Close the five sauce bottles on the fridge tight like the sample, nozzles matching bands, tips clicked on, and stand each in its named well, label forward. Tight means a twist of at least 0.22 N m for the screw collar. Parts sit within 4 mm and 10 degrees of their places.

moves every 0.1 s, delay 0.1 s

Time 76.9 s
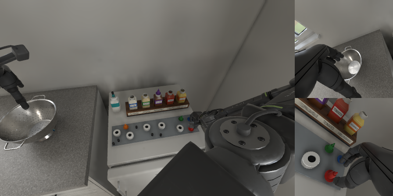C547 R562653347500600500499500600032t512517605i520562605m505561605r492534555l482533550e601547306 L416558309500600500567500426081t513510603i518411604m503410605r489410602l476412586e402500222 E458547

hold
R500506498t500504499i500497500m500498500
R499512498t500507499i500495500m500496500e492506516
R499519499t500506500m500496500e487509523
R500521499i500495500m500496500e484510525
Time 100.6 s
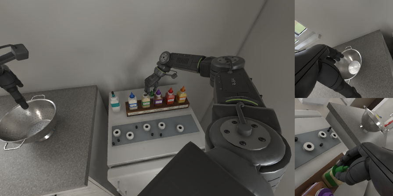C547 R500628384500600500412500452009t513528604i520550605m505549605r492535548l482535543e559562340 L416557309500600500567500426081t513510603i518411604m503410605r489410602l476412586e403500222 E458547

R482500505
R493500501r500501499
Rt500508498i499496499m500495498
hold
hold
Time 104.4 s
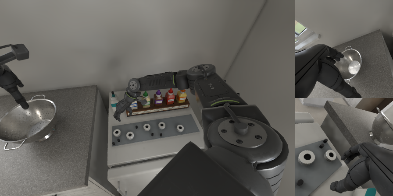C547 R465648352501600500414501449054t513506605i520573606m505573605r492534555l482533550e546572341 L416557309500600500567500426081t513510603i518411604m503410605r489410602l476412586e403500222 E458547

R476525470500501501500
R487513483
hold
hold
hold
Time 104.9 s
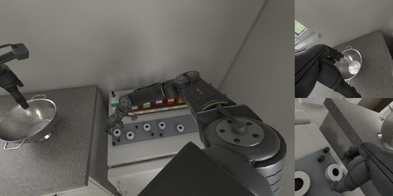C547 R456658340500600500414500450054t513506605i520573606m505573605r492534555l482533550e537578340 L417557309500600500567500426081t513510603i518411604m503410605r489410602l476412586e403500222 E458547

hold
R500507499i500499499m500497500
R500514498t500503499i500497499m500495500
R500517498i500496500
R500514498t500504499i500494500m500495500
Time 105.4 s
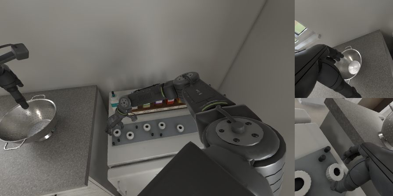C547 R456660340500600500414500450051t513507605i520571605m505570605r492534555l482533550e537579339 L417557309500600500567500426081t513510603i518411604m503410605r489410602l476412586e403500222 E458547

R501508499t500505500m500495500
Rt499505500i500495500m500495500
R500500499t499505500i500495500m500495500
Rt500504500m500495500
Rt500499500i500495500m500498500
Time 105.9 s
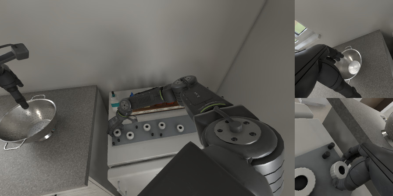C547 R456664340500600500414500450036t512514604i520562605m505562605r492534555l482533550e535582338 L417557309500600500567500426081t513510603i518411604m503410605r489410602l476412586e403500222 E458547

Rt500504500i500499500
Rt501510499i500497500m500497499r500500498l500500499
Rt501517497i499495499m500495498l501500498
Ri499494499m500494498r500500497
R500498499t501516497i499491498m500492498l501500498
R501493500t501515497r500500498l500500498
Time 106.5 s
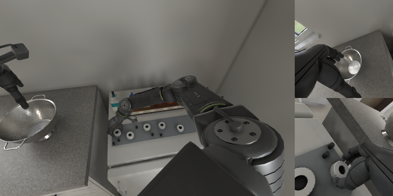C547 R456664340500600500414500450033t513516604i520562605m505562605r492534552l483533548e535582338 L417557309500600500567500426081t513510603i518411604m503410605r489410602l476412586e403500222 E458547

R502485502r500500498l500500498
R506471511500499500500r500500498l500500498
R511458522500498500500e513477508
R518449534r500500498l500501498e516473509
R522445542500497500500
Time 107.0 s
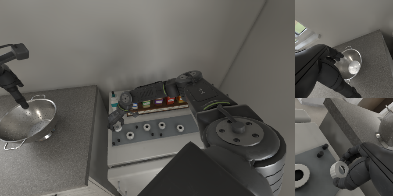C547 R459652347500600500414500448033t512516604i520561605m505561605r492534550l482533545e540575341 L417557309500600500567500426081t513510603i518411604m503410605r489410602l476412586e403500222 E458547

R524443547500497499500
R524442549500497499500r500501499l500501499
R524443549500497499500
R524446548500497500500
R523456546499497500500
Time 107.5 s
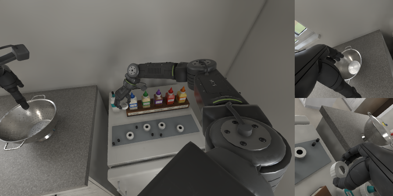C547 R469628368500600500417500445033t512516604i520561605m505561605r492534548l482535543e546565343 L416558309500600500567500426081t513510603i518411604m503410605r489410602l476412586e403500222 E458547

R522470543500497500500r499501499e485489505
R518486535
R512497525
R507501513500499499500
hold
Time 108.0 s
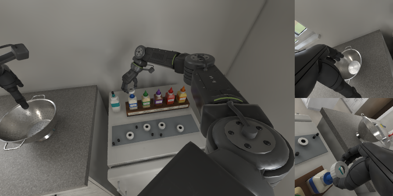C547 R476621382499600500418499442033t512516604i520561605m505561605r491535547l482535543e541562343 L416557309500600500567500426081t513510603i518411604m503410605r489410602l476412586e403500222 E458547

hold
hold
hold
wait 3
R499499497
hold
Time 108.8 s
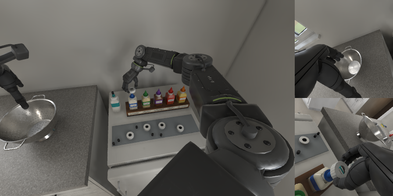C547 R476621383500600500419500442033t512516604i520561605m505561605r491535547l482535543e540562344 L417557309500600500567500426081t513510603i518411604m503410605r489410602l476412586e403500222 E458547

hold
hold
R500502498
R499506498
R499513498
R499518498
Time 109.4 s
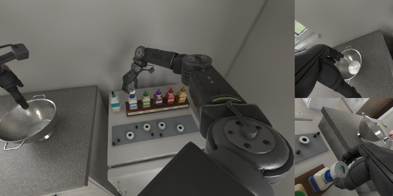C547 R476623382500600499419500442033t512516604i520561605m505561605r491535547l482535543e540563343 L417557309500600500567500426081t513510603i518411604m503410605r489410602l476412586e403500222 E458547

R500523498
R500523498
R500521498
R500516498
R501510498
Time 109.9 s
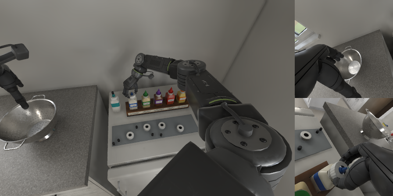C547 R476633382500600499419500442033t512516604i520561605m505561605r491535547l482535543e536568342 L417557309500600500567500426081t513510603i518411604m503410605r489410602l476412586e403500222 E458547

R500504498501504500500
R500500499501524500500e525495500
R500500499501545500500
R501500498500560500500
R502500498500563500500
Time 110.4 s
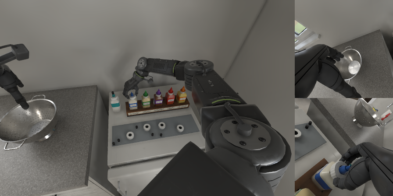C547 R476634383501600500404501470033t512515604i520561605m505561605r491535547l482535543e544567342 L417557309500600500567500426081t513510603i518411604m503410605r489410602l476412586e403500222 E458547

R501500498500559501500e528477498
R500500498501552502500
R499501497500547502500t503516497r500501499e509491499
R500501496500550501500e506508497
R500500497500557500500
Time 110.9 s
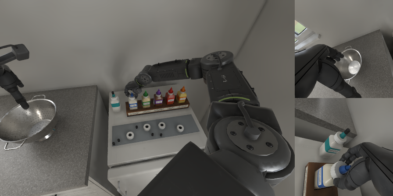C547 R476634382501600499417501556033t512516604i520561605m505561605r491536547l482535543e557560341 L416557309500600500567500426081t513510603i518411604m503410605r489410602l476412586e403500222 E458547

R500500499502565500500
R500500500502569500500e472516504
R500500500502571500500
R500501499501571499500e446502509
R499502497500568499500e434480511
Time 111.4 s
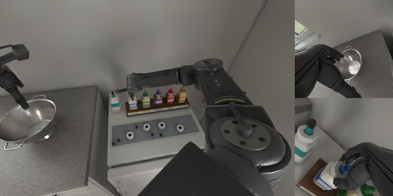C547 R476635383499600499491501600033t512516604i520561605m505561605r491536547l482535543e551566342 L416558309500600500567500426081t513510603i518411604m503410605r489410602l476412586e403500222 E458547

R500501497500564498500e426458509
R501500499501557497500e425457503
R502498500501540497500t504514497i498490498m500491498e446468498
R501498500501521498500
hold
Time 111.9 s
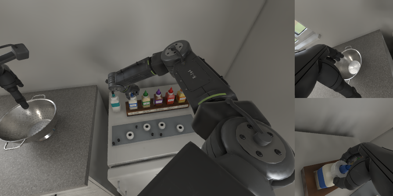C547 R477635382499600500568500574033t513516604i520562605m505561605r491536547l482535543e523553344 L417558309500600500567500426081t513510603i518411604m503410605r489410602l476412586e404500222 E458547

hold
hold
hold
R500499499
R500499499500499500500t500508499i499495499m500496499
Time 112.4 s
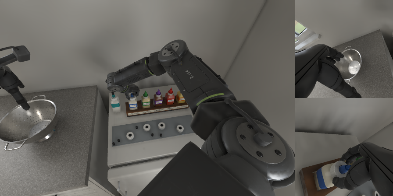C547 R476636382500600500569500573033t514516604i520561605m505561605r491536547l482535543e522553344 L417558309500600500567500426081t513510603i518411604m503410605r489410602l476412586e403500222 E458547

R500499499500498500500t500501500i500500501m500499500
R501499499500496500500t500499500i500501500m500501500e498496500
R501499499500495500500t500499500i500502500m500502500
R500499499499484500500t500498500m500502500
R500499500497465502500t500497500i500503500m500503500
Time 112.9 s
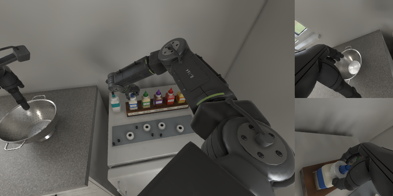C547 R476635382500600499563501578038t514514604i520564605m505564606r491536547l482535543e523551344 L417558309500600500567500426081t513510603i518411604m503410605r489410602l476412586e403500222 E458547

R500500499495447502500t500498500i500502500
R501500498493438503500i500502500m500502500r500500501l500499502e556506502 Le501501501
R501499498493435502500t499500500r500498505l500498504
R501498500493434501500r500499504l500499503
R500498500493434499500m501501500l500500502
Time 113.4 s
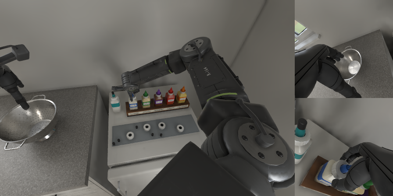C547 R476635382503599490482511598042t513512604i520566605m505566606r491535551l482533546e542551345 L417557309500600500567500426081t513510603i518411604m503410605r489410602l476412586e403499222 E458547

R498498500494435498500r500500502l501500501e519503497
R498498499495436498500l501500501
R498498499498437499500l500500501
R499498499499437500500r500500502l500500501
R499498499500436501500l500500501
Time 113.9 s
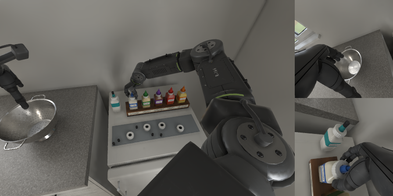C547 R477635382518598493411519541043t513512604i520567605m506567606r491535553l482533548e548553344 L416557309500600500567500426081t513510603i518411604m503410605r489410602l476412586e404499222 E458547

R499498498499435502500r500500502l501500501
R499499497499434502500l501500501
R500499496499434501500e464518500
R500499496500434501500r500499501l500500501e453513501
R500498496500442501500e454508499
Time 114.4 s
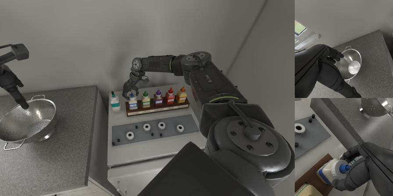C547 R476635382516598507411518457043t513512604i520567605m506567606r491534555l482533549e541561344 L416557309500600500567500426081t513510603i518411604m503410605r489410602l476412586e403499222 E458547

R500498497500462501500
hold
hold
hold
hold
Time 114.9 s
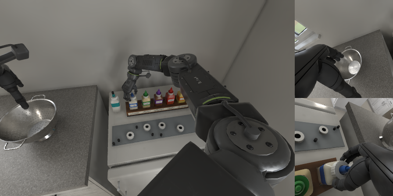C547 R476635382510599513437516424043t513512604i520567605m506567606r492534555l482533550e530563343 L417557309500600500567500426081t513510603i518411604m503410605r489410602l476412586e404499222 E458547

hold
R499499499500501499500t500502500i500498500m500498500
R500499498500502499500t500505500i500495500m500494500
R500499498500503500500i500495500
R501499498501505500500t500504500i500494500m500494500
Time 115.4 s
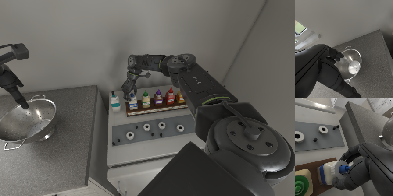C547 R476635382511599513436517425037t513514604i520563606m506564606r492534555l482533550e530563343 L417557309500600500567500426081t513510603i518411604m503410605r489410602l476412586e404499222 E458547

R500499499501510500500t500505500i499497500m500497499
R500499499500518500500t501515497i499494498m499493497r500500498l500500499
R500499499500536500500t502525493i498490497m499489496l501500498
R500499500500553500500t503526493i498488497m499488496r500500497e534488501
R501498500501565500500t503525493i498486497m500486496l501500498
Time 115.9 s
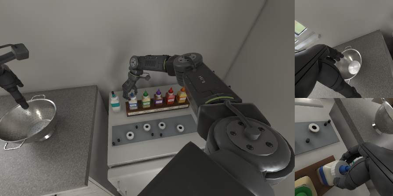C547 R476635382516598508413518454033t512517604i520562605m505563605r492534553l482533548e538561344 L417557309500600500567500426081t513510603i518411604m503410605r489410602l476412586e404499222 E458547

R501498500501568501500r500500498l500500498
R501499499501567501500r500500498l500500498
R500499499500564501500r500500498l500500498
R500499498500562501500e505486500
R501499499500562501500m500487496r500500498l500501498
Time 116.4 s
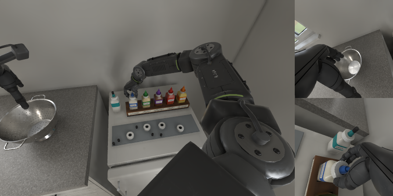C547 R476635383517598493410518539033t512516604i520562605m505562605r492533551l482533545e547554344 L417557309500600500567500426081t513510603i518411604m503410605r489410602l476412586e403499222 E458547

R501499499501564500500
R501499499501567500500
R501499499501569499500t504525492r500501499l500501499
R501499499501570499500
R502499499501570499500e464502502
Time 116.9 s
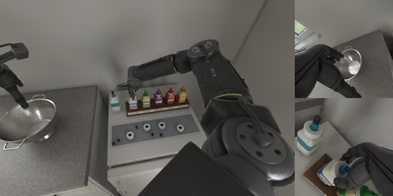C547 R476635382501598482491518598033t512517604i520562605m505562605r492534548l482535543e542553344 L417557309500600500567500426081t513510603i518411604m503410605r489410602l476412586e403499221 E458547

R502499498501570499500 Le498502502
R501499497500570499500t503525493r500501499e451497500
R501499496500570499500e446493498
R501498497500570498500e446491494
R501499497500570498500e447496491
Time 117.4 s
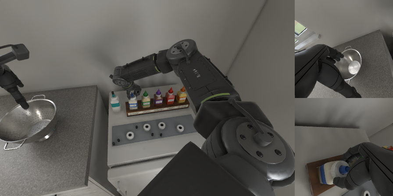C547 R477635383485598490580518557033t513516604i520562605m505562605r492535547l482535543e524551344 L417557309500600500567500426081t513510603i518411604m503410605r489410602l476412586e403500222 E458547

R500498497500558499500e457499491
R500498497500535500500
R500498498500515500500
hold
hold
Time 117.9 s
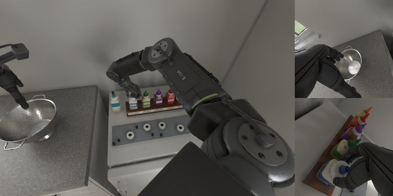C547 R477635382483598498598517509033t513516604i520562605m505562605r492535547l482535543e514551342 L417557309500600500567500426081t513510603i518411604m503410605r489410602l476412586e403499222 E458547

hold
R500498498500498500500t501513498i499493499m500494499
R500498498500497500500t500499500i500499500m500499500
R500498499500495500500i500501500m500501500
R500499499500491500500t500499500i500502500m500501500
R500499499500472500500t500499500i500502500m500502500
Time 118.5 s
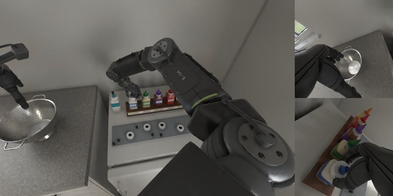C547 R477635382483599497598517513037t513514605i521563605m505564606r492535547l482535543e514550342 L417557309500600500567500426081t513510603i518411604m503410605r489410602l476412586e403499222 E458547

R500499500501451500500t500498500i500502500m500502500e516485504
R500499499500436501500t500497500i500503500m500504500e530486506
R500499499500430501500t500497500i500502500m500502500r500500501l500500501e542497507
R499499498499429500500t500499500l500499503e551511507
R499498499500429500500r500499505
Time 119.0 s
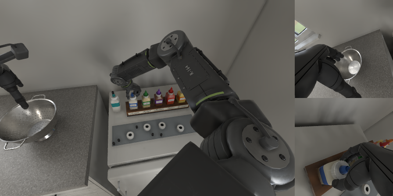C547 R477635383488598487568518571043t513511605i521567605m505567606r492535548l482535543e524546344 L417557309500600500567500426081t513510603i518411604m503410605r489410602l476412586e404499222 E458547

R499499500500429501500t500501500r500499504l501498503e548514500 Le499501502
R499499499500428501500i499500500l501499503
R499499499500428501500r500500502l501499502
R499499498500429501500
R500499498500432502500r500500502l500500502
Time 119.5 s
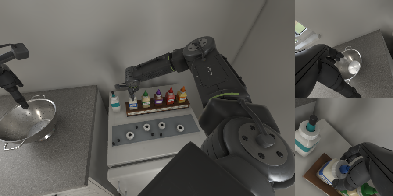C547 R476635382509598483460519590043t513512605i520567605m505567606r492534553l482533548e545551344 L416557309500600500567500426081t513510603i518411604m503410605r489410602l476412586e403500222 E458547

R500499499500435502500
R500498499500437502500r500500502
R499498499500437502500
R500499498499435501500
R500499497499432501500e472522501
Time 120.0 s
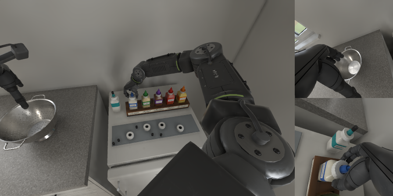C547 R476635382518598497403519517043t513512605i520567605m505567606r492534555l482533550e546557344 L416557309500600500567500426081t513510603i518411604m503410605r489410602l476412586e403500222 E458547

R500499496499429501500
R499499496499428501500e448514499
R499499496499441501500e451511498
R499498497500464501500
hold
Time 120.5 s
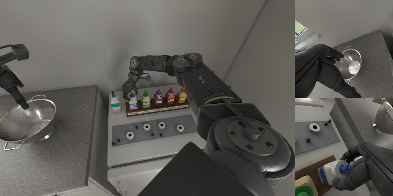C547 R476636382512599512432517429043t513512605i520567605m505567606r492534555l482533550e530563343 L416557309500600500567500426081t513510603i518411604m503410605r489410602l476412586e403500222 E458547

hold
R502499498500499499500
hold
hold
hold
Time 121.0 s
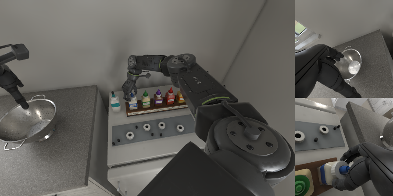C547 R476635382511599513437517424043t513512605i520567605m505567606r492534555l482533550e529563343 L417557309500600500567500426081t513510603i518411604m503410605r489410602l476412586e403500222 E458547

R500499499501501500500t500505500i500495500m500494500
R500498498501502500500
R500498498500503500500t500505500i500495500m500494500
R500498498500505500500i500498500m500497499
R500499499500510500500t501514498i500494499m500493498r500500498l500500499
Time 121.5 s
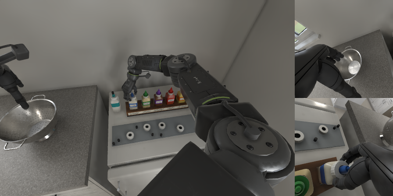C547 R476635382511599513435517426036t513514605i520563606m505563606r492534555l482533550e530563343 L417557309500600500567500426081t513510603i518411604m503410605r489410602l476412586e403500222 E458547

R500499499500519500500t502523494i499490498m500489496l500500498
R500499499501537500500t503526492i499488497m500487495r500500497l501500498
R500499499501555500500t503527492i498486497m500485495l501500498e537487501
R501499500501567500500t503526492r500500498l501500498
R501499500500571501500r500500498l500500498
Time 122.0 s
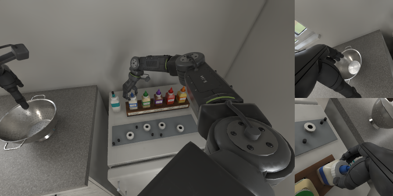C547 R476636382516598508413518455033t513516604i520562605m506562605r492534553l483533548e538561344 L417557309500600500567500426081t513510603i518411604m503410605r489410602l476412586e403500222 E458547

R501498500500568501500r500500498l500500498e519474500
R501499499500564501500
R501499498500561501500r499500498l500500498e504487500 Le500501502
R501499498500561501500e504502499
R501499499501563500500
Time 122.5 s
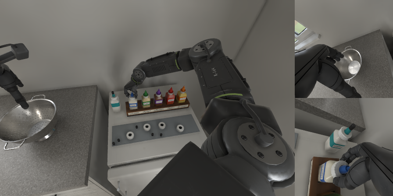C547 R477636382515598489419518556033t513517604i520562605m506563605r492534549l482533545e548552344 L417557309500600500567500426081t513510603i518411604m503410605r489410602l476412586e403500222 E458547

R501499500501567499500r500501498l500501499
R501498499501571499500
R501499498501573499500e468506503
R501499498501574499500e463504502
R502499498500573499500e453499502
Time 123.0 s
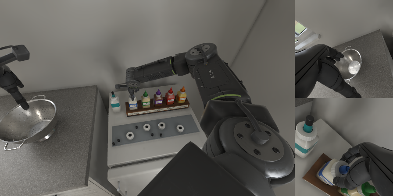C547 R476636382498598482505518598033t513517605i520562605m506562605r492535547l482534543e539555345 L416558309500600500567500426081t513510603i518411604m503410605r489410602l476412586e403500222 E458547

R502499497500573499500e446492500
R502498497500573499500e443489497
R501498497500566498500e446492494
R500497497499545499500t508526492i498488497r500501500l500501500
R501498496
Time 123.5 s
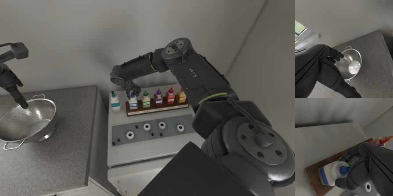C547 R477636383484598491583518552032t507517604i521560605m507563605r492535547l482534543e523551344 L417557309500600500567500426081t513510603i518411604m503410605r489410602l476412586e404499221 E458547

Rt514526492m497483494
Rt516526492m497482494r500501499
hold
Rt516527492m498483495
Rt510518496i498493498m499489497
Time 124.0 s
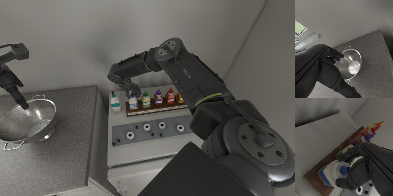C547 R477636383483598494592518536032t507517604i522560605m506563605r492536547l482535543e519551343 L417557309500600500567500426081t513510603i518411604m503410605r489410602l476412586e403499221 E458547

R500498496499498499500t502504500i499498500m500498500
R501498496499495500500t499499500i499500500m501501500
R500498497500494500500t500499500i499501500m501502500
R500497497500491499500t500499500i500501500m500502500
R500495498501483497500t500498500i500502500m500503500e500493500
